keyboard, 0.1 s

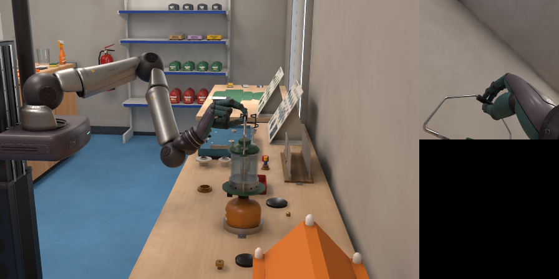R 94 283 1302, 99 -5 -10, -5 -100 -1, 9, tips 14 32 125, 23 56 126, 6 56 125, -10 43 56, -22 42 50. Base. Camera 632, 0 27 96, 100 0 0

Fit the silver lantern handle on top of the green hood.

> f1 x9
